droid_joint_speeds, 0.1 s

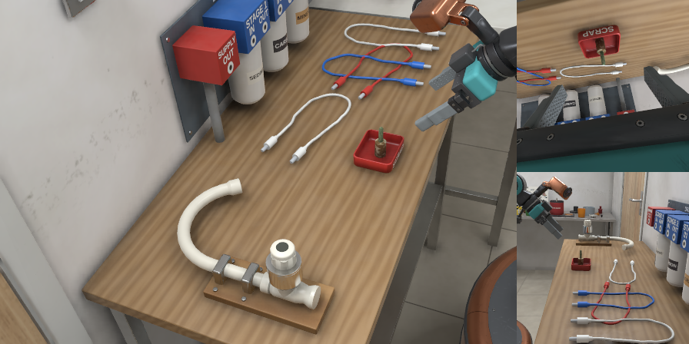R joints -16 -39 137 -2 39 2, 411 93 143, 67 17 -72, -24 97 0, 110. Camera 104 885 755, 50 -55 -67, -80 -59 -11

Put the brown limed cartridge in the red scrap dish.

done
